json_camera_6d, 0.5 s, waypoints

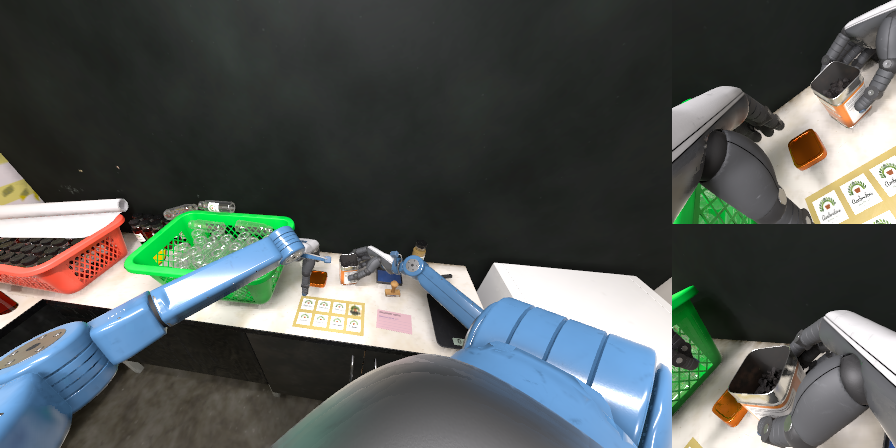R 60 190 970, -86 47 21, -12 -58 80, 71, tips 22 19 177, 30 111 178, 5 111 178, -18 110 173, -39 106 155. L -95 184 850, 0 80 59, -15 59 -80, 136, tips 22 16 175, 30 -146 178, 6 -149 178, -18 -150 173, -40 -147 146. Camera 789, 0 -81 -59
{"right": {"position": [0.060, 0.190, 0.970], "rotation": [-0.500, -0.663, -0.557, -0.119, -0.584, 0.803], "gripper": 0.071, "thumb": [0.022, 0.019, 0.177], "index": [0.030, 0.111, 0.178], "middle": [0.005, 0.111, 0.178], "ring": [-0.018, 0.110, 0.173], "little": [-0.039, 0.106, 0.155]}, "left": {"position": [-0.095, 0.184, 0.850], "rotation": [0.988, 0.094, -0.121, -0.153, 0.586, -0.796], "gripper": 0.136, "thumb": [0.022, 0.016, 0.175], "index": [0.030, -0.146, 0.178], "middle": [0.006, -0.149, 0.178], "ring": [-0.018, -0.150, 0.173], "little": [-0.040, -0.147, 0.146]}}

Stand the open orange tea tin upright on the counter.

{"right": {"position": [0.090, 0.167, 0.958], "rotation": [-0.500, -0.665, -0.555, -0.119, -0.582, 0.804], "gripper": 0.089, "thumb": [0.021, 0.009, 0.177], "index": [0.030, 0.122, 0.178], "middle": [0.005, 0.122, 0.178], "ring": [-0.018, 0.122, 0.173], "little": [-0.038, 0.121, 0.155]}, "left": {"position": [-0.095, 0.184, 0.850], "rotation": [0.988, 0.094, -0.121, -0.153, 0.586, -0.796], "gripper": 0.136, "thumb": [0.022, 0.016, 0.175], "index": [0.030, -0.149, 0.177], "middle": [0.006, -0.149, 0.178], "ring": [-0.018, -0.150, 0.173], "little": [-0.040, -0.146, 0.146]}}
